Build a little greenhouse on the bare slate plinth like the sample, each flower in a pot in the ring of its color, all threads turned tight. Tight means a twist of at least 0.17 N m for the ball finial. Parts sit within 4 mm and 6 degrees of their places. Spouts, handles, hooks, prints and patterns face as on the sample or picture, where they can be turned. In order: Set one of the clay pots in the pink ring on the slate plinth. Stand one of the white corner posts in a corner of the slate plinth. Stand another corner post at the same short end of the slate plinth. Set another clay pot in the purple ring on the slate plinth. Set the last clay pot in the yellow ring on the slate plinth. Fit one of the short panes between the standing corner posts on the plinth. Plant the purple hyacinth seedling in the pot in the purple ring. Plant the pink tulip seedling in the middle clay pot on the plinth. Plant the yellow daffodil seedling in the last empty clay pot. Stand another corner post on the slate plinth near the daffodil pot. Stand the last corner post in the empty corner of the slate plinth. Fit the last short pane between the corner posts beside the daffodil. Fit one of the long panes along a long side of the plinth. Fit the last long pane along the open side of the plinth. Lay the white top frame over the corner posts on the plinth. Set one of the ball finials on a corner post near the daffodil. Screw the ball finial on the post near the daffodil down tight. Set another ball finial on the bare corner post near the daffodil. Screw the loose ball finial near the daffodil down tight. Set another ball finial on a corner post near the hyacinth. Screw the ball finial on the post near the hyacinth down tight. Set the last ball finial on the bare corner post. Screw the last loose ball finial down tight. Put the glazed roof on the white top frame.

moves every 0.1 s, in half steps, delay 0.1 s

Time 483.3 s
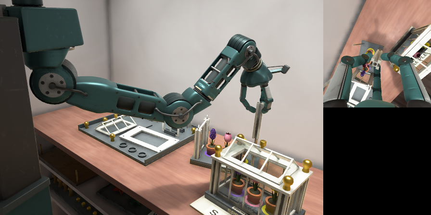C520 R585578462527596504438521424023t500480652i517510652m482510652e512572435

R501578497503500501500i495494497
R499588498i495494497m503498499
R498590501i495494497
R498586501i495494497
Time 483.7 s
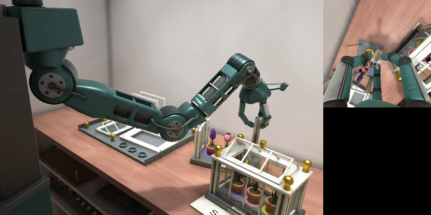C520 R585593461527596507438523425023t500480652i517510652m482510652e508582432

R500574500i495494497
R499560498i495494497
R498542501i495494497
R498528501i495494497
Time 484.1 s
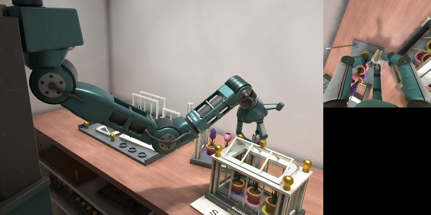C520 R585609461527596507438523425023t500480652i517510652m482510652e503591431

R500514500i495494497
R499508498i495494498
Ri495494498
R500502500i495494498
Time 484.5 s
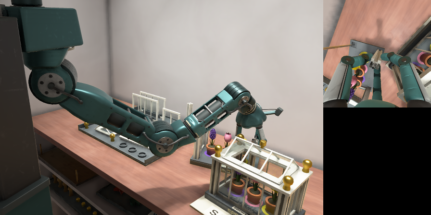C520 R585613461527596507438523425023t500480652i517510652m482510652e502593431

Ri495494497
Ri495494497
Ri495494497
Ri495494497
Rt500505498i495494497
Rt500503499i498497499m502499500
Rt500501500i499500500m501500500
Rt500499500i501500500m499500500
Rt500498500i501501500m498501500
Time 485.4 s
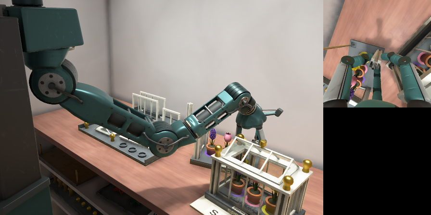C520 R585613461527596506438523425025t500479652i517510652m482510652e502593431

Rt500498500i502501500m498501500
Rt500497500i502501500m497502500
Rt500495500i506504500m495503500
Rt500495500
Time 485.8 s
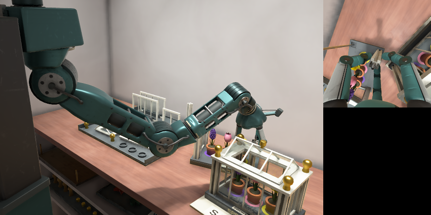C520 R585613461527596506438523425030t500476652i519511652m479512652e502593431

hold
hold
Rt500499500
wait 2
R499486503t500497500i503502500m497502500
R498470504
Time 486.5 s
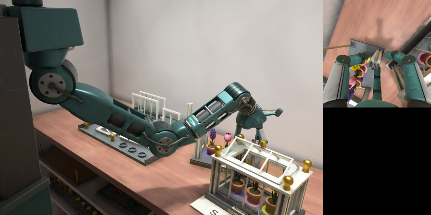C520 R585613461527596506438523425040t500471652i524514652m476514652e502593431

R495444510499498498500t500498500i502501500
R491426520498494497500
R481426542497488490500
R470442563494482487500
